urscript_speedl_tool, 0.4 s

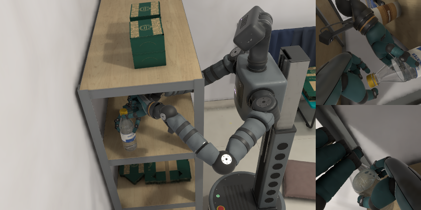R -210 916 946, -19 44 -88, -98 0 21, 53, tips 15 13 124, 21 79 125, 4 82 125, -12 81 122, -28 78 109. L -201 819 951, -95 31 4, -3 2 -100, 26, tips 16 -19 124, 15 -74 126, 7 -44 70, -10 -40 63, -21 -39 56. Camera 1030, -5 64 77, 100 8 0

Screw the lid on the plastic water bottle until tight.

speedl(in_tool([-0.001, 0.000, -0.001, 0.00, 0.00, 0.00]), a=5) # right
rq_move(154) # right
set_thumb([0.000, 0.000, 0.000]) # right
set_index([0.000, 0.000, 0.000]) # right
set_middle([0.000, 0.000, 0.000]) # right
set_ring([0.000, 0.000, 0.000]) # right
set_little([0.000, 0.000, 0.000]) # right
speedl(in_tool([-0.004, -0.005, 0.000, -0.44, -0.02, -0.16]), a=5) # left
rq_move(188) # left
set_thumb([0.000, 0.000, 0.000]) # left
set_index([0.000, 0.000, 0.000]) # left
set_middle([0.000, 0.002, 0.002]) # left
set_ring([0.000, 0.001, 0.005]) # left
set_little([-0.001, 0.000, 0.006]) # left
